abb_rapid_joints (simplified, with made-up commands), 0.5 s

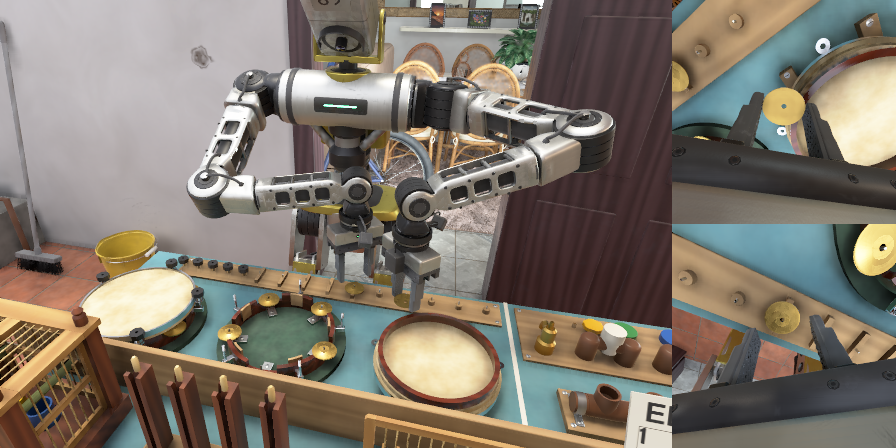R joints 62 2 -91 108 -117 96 -113, 258 70 861, 0 0 -100, 61 -79 0, 54. L joints 92 52 -112 123 -100 73 27, 348 190 887, -1 1 -100, 72 70 0, 43. Torso joints 432. Base. Camera 998 214 1398, -85 -21 -48, -25 97 0
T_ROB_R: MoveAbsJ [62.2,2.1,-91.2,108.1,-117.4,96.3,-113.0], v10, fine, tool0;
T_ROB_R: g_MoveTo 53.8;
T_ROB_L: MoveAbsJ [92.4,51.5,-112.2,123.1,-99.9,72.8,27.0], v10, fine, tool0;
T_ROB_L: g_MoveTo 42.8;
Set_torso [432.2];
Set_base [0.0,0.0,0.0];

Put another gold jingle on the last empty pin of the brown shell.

T_ROB_R: MoveAbsJ [61.3,2.1,-93.1,106.9,-118.6,94.4,-115.8], v40, fine, tool0;
T_ROB_L: MoveAbsJ [90.2,29.3,-107.1,100.1,-93.0,73.0,20.9], v300, fine, tool0;
T_ROB_L: g_MoveTo 32.8;
Set_base [-0.1,0.0,0.0];
